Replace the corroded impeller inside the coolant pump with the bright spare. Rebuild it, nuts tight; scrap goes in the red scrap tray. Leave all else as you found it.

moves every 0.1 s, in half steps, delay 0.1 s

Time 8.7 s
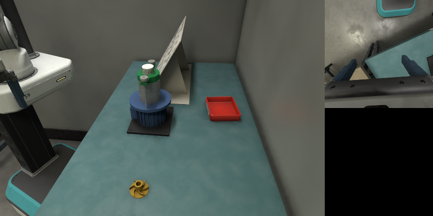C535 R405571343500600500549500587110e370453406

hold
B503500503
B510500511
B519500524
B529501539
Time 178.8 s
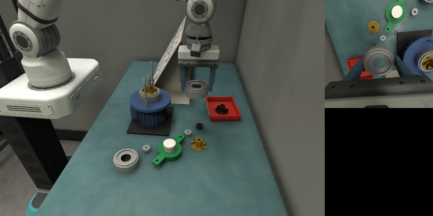C535 R520578393501600500401501515073e448463412

R428414529
R425418529
R421422531
R415430531
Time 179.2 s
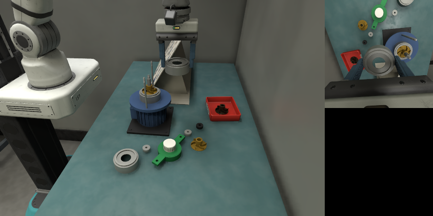C535 R505562399501600500401501515073e428452418

R414440532
R422472529
R435508524
R457554518
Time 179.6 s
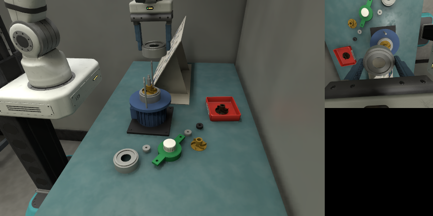C535 R489556405501600500401501515073e412448422

R475586510
R490608505
R499610501
R500596500
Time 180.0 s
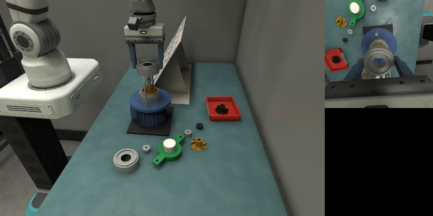C535 R486576406500600500401500515073e422450420

R500578500
R500544500
hold
R499498499
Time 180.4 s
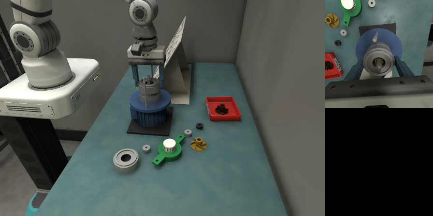C535 R486586406500600500401500515073e431453418

hold
hold
hold
R501510501
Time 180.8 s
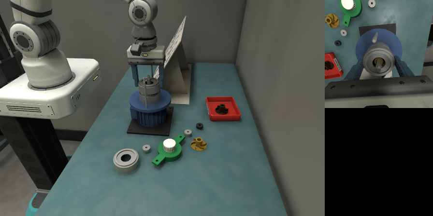C535 R485586406500600500401500515073e431453418

R501518501
R500516500
hold
hold
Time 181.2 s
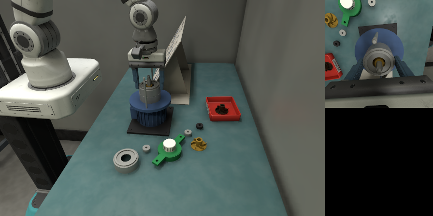C535 R485589406500600500401500515073e433454418

hold
R500502500500500500512
hold
hold
hold
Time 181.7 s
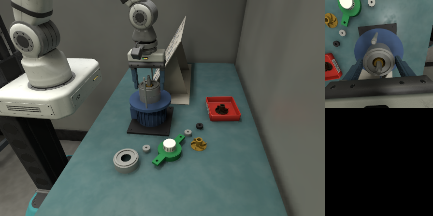C535 R485589406500600500401500515085e433454418

R500494500
R500470500
R500442500
R501418499
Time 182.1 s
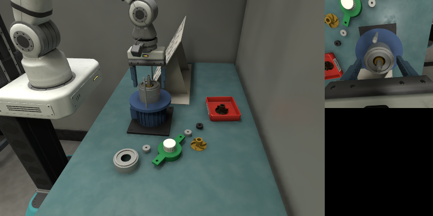C535 R486583406500600500401500515085e428452419

R507410493500500500460
R522432482500500500460
R537464469500500500460
R553506454501500501460
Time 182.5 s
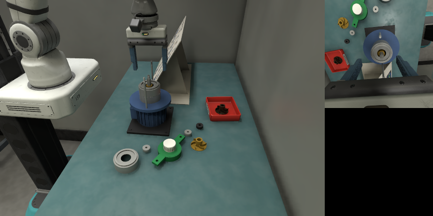C535 R490570403501600500401501515075e421450419

R564534445500500500460
R567554442500500500465
R565562443
R564568445
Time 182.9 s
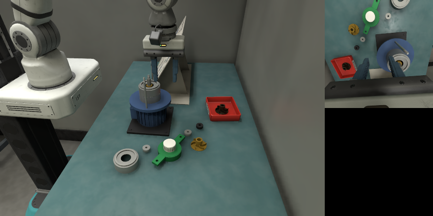C535 R502579391500600501401500515039e438457412

R563572446
R560574449
R559574451
R556576451
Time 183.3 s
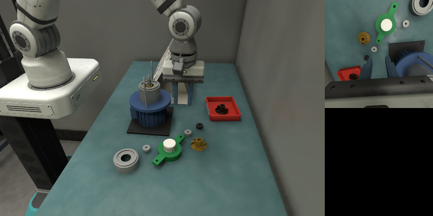C535 R515594380500600501401500515031e454469403

R553576454
R545568460
R534556472
R519534485
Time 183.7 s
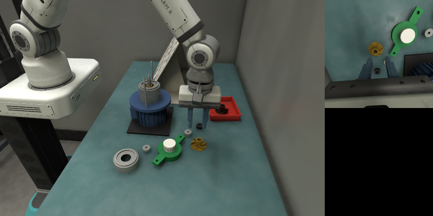C535 R524608372500600501401500515031e465481397

hold
hold
hold
hold
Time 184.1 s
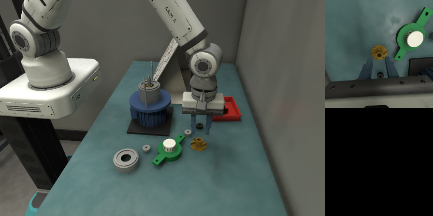C535 R525610372500600500401500515031e466483396

hold
R497520500
R497540500499500501500
R499546499
R500536500
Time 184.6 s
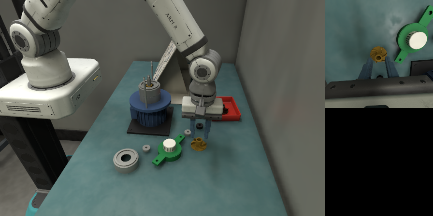C535 R525616371499600500401499515031e469486395

R500526500
R500518500
R500510500
hold
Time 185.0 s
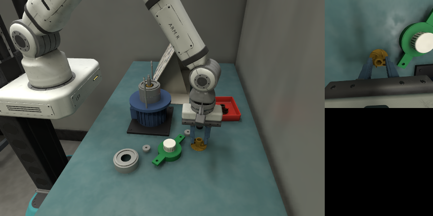C535 R524620371500600500401500515031e471489394

hold
R500498500500500500470
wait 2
R500500500
hold
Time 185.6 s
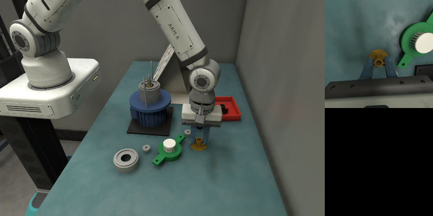C535 R524620371499600500401499515023e471489394

hold
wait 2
R497470503
R490436508
R475410521
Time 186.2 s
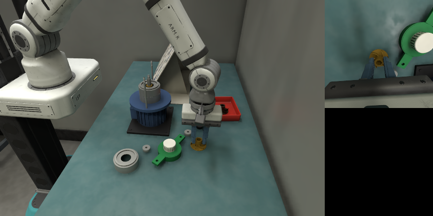C535 R524616372500600500401500515022e468485396

R462404533
R451406542
R447408546
R441414549
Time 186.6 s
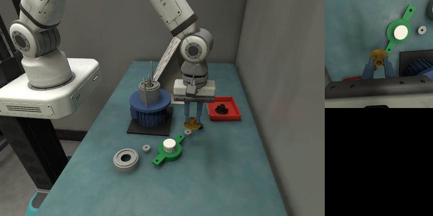C535 R516598379500600499401500515022e455469403

R439416552
R436420555
R435422557
R433426558
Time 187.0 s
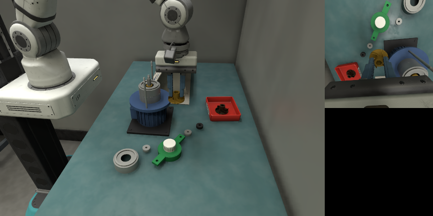C535 R504581390500600499401500515022e437457412

R432430560
R432444560
R436462555
R455494540
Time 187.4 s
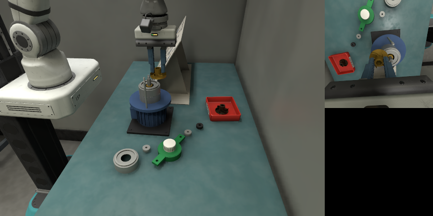C535 R490568402500600499401500515022e419449420

R473520524
R491524510
hold
hold
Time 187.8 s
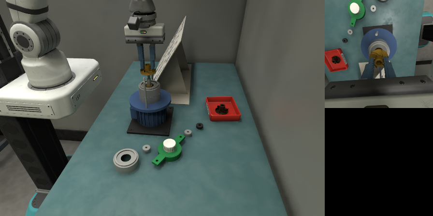C535 R486570406499600500401499515022e418449421

hold
R501518499
R499538499
R499542499
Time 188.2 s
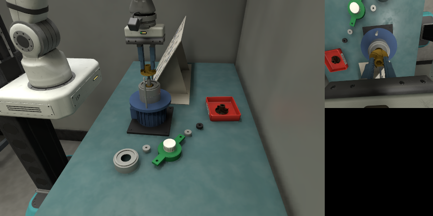C535 R485573406500600500401500515022e421450420

R500532500
R500516500
hold
hold
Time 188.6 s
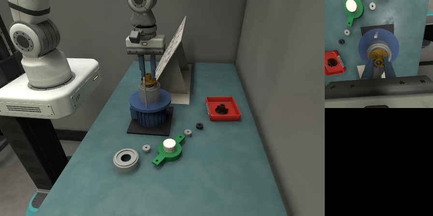C535 R485579406499600500401499515022e424451419

hold
R500514500
R500526500
R500522500
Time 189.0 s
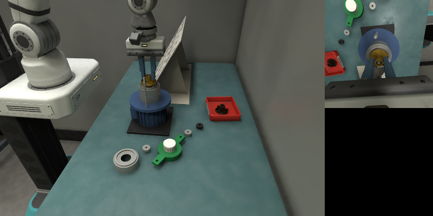C535 R485581406500600500401500515022e427452419

hold
hold
R500502500501500499510
R500502500501500499508
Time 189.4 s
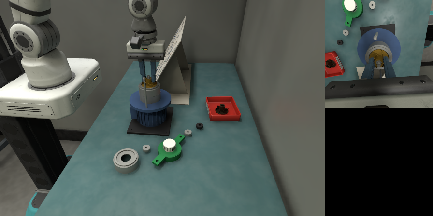C535 R485582406500600500401500515022e427452419

hold
hold
R499484499
R499454499
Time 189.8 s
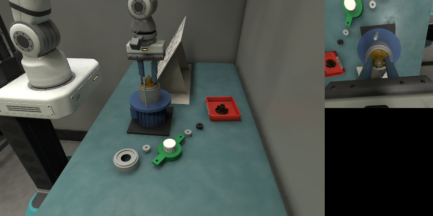C535 R485581406500600500401500515030e426452419

R495430487
R489422471
R482436446500500500540
R475462420499500501540
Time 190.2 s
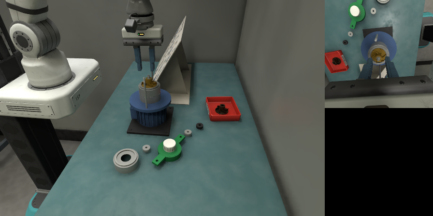C535 R483567400501600500401501515030e415448420

R472490404499500501540
R470514399499500501540
R469534401500500500540
R470548405499500501535
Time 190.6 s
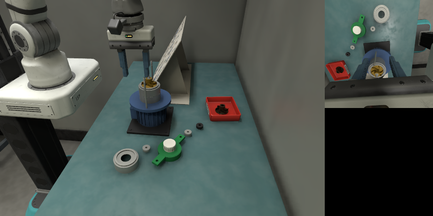C535 R477568381500600501401500515060e415449414

R473558411
R476568416
R478580426
R480590436
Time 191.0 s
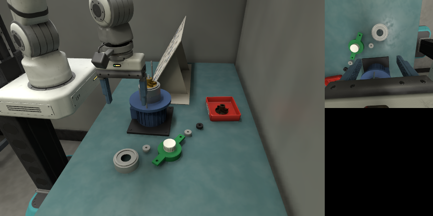C535 R472582364500600500401500515086e424453402

R484598450
R488602462
R493598475
R497586486
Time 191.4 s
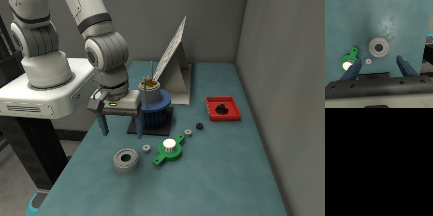C535 R469602356500600500401500515086e435463388

R498560496
R500530500
hold
hold
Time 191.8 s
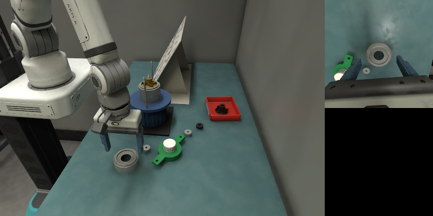C535 R469610355500600500401500515086e439467383

hold
R500516500
R499534499
R499544499
R500540500
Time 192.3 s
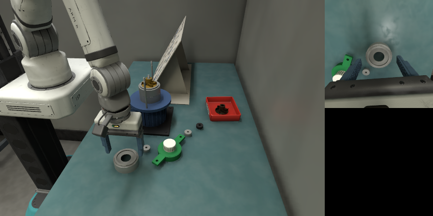C535 R469614355500600500401500515086e442471380

R500530500
R500522500
hold
hold
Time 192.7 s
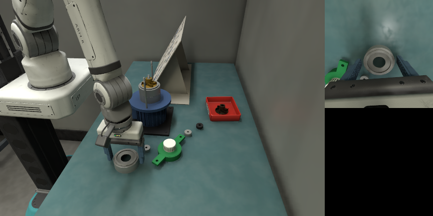C535 R469620355500600500401500515086e445474378

R500500500
R500500500501500499460
R500500500501500499460
R500500500500500500460
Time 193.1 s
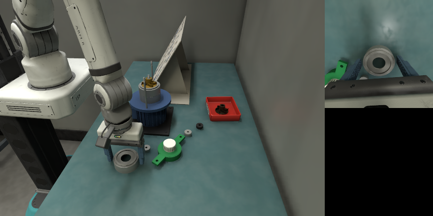C535 R469620355500600500401500515086e445474378

R500500500500500500460
R500500500500500500460
R500500500500500500490
R500500500500500500490
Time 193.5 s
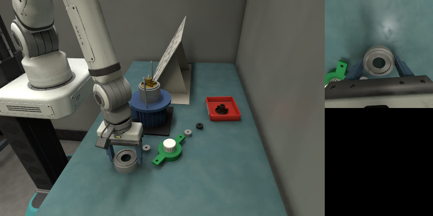C535 R469620355500600500401500515073e445474378

R500500500500500500490
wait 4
R499468501
R500432503
R502402513
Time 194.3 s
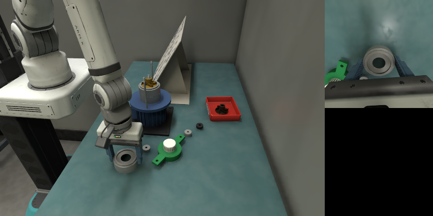C535 R469616355500600500401500515073e442470381

R507392525
R513390536
R513394545
R515398555
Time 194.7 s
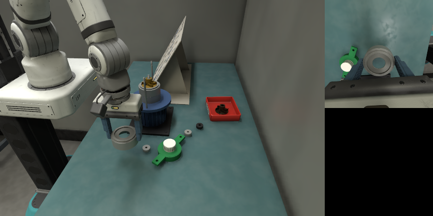C535 R470595360500600500401500515073e430457396

R517402559
R520404564
R521406566
R523410570
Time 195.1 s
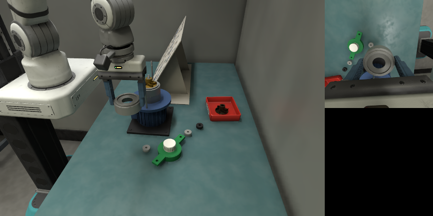C535 R474575373500600500401500515073e417450411

R523414575
R525420582
R528426585
R528446588
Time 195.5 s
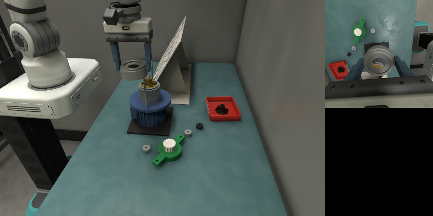C535 R479558388500600499401500515073e407447421

R528472585
R523518570
R518560549
R511594526
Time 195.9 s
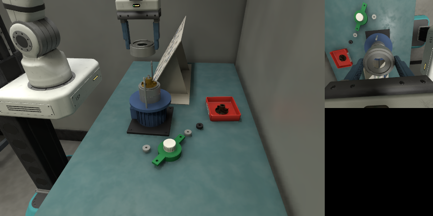C535 R484555404500600499401500515073e409447422

R508606512
R502600504
R500582500
R500548500
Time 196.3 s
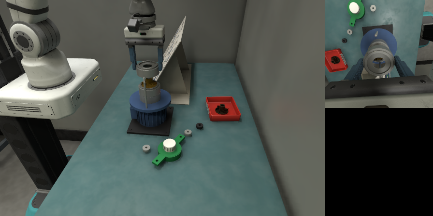C535 R485575406500600500401500515073e423450420

hold
hold
hold
R500510500
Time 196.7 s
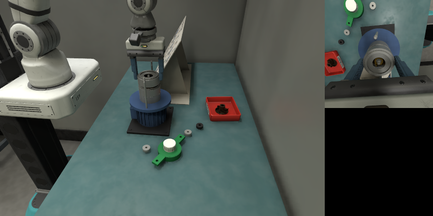C535 R485580406500600500401500515073e425451419

R500520500
R499518499
hold
hold
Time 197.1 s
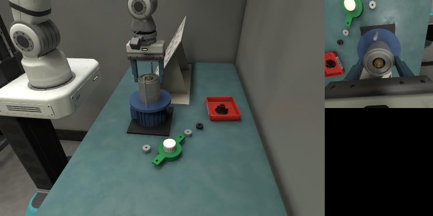C535 R485582406500600500401500515073e427452419

hold
R500502500500500500512
hold
hold
hold
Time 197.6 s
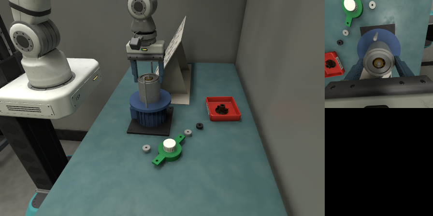C535 R485583406500600500401500515082e427452419

hold
hold
R500482500500498500500
R500452500500496500500
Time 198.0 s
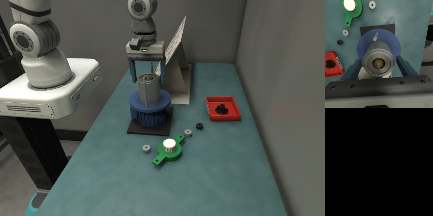C535 R485582406500600500401500514085e427452419

R507430498500486500500
R518428495500474500500
R542452490500466500460
R566488481500462500460
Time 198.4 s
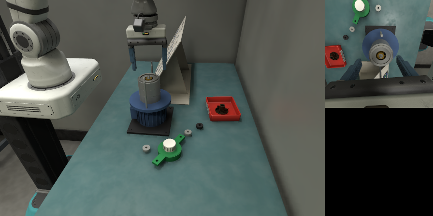C535 R489569405500600500400500498085e420450420

R581524476500462500460
R588548475500462500500
R584562476500462500460
R580570478499462499464
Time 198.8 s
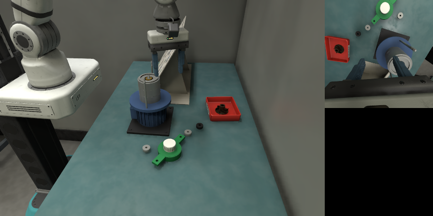C535 R506577400499600500404499471058e438457416

R577576478499462499500
R573580480499462499500
R569586481500462497500
R562590483500462497500
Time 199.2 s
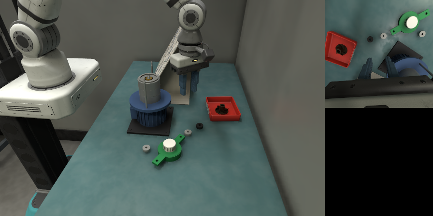C535 R521593395499600500415500447031e457469411

R548588487499462499500
R531580490500462500500
R517556496501470499500
R506526497500484497500
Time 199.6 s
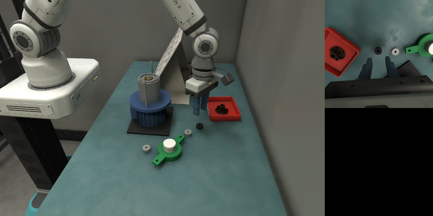C535 R528609393499600500432500427031e468481408

hold
R500500500
hold
R500516500
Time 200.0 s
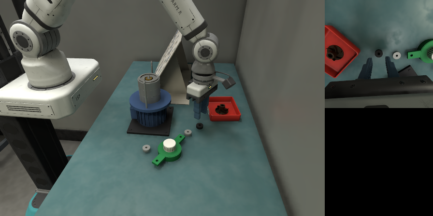C535 R529610393500600500433500426031e469481408

R499544501
R500558500
R500552500
R500534500500500500500
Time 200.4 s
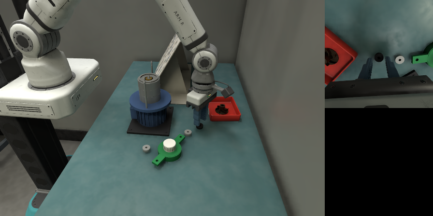C535 R529619393500600500433500426031e473487407

R497522500
R500512500
hold
hold
